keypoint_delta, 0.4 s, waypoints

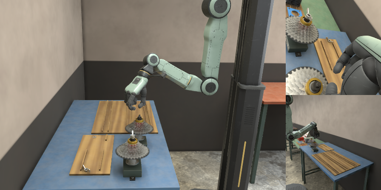R -21 476 1273, 0 100 0, -68 0 -74, 12, tips 22 34 129, 23 78 130, 8 52 90, -13 48 80. Base. Camera 678, 1 30 95, 100 -2 0

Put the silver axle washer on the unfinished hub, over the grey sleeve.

R419517525506499500494500499i500500500m500500500r500500500 B500500500
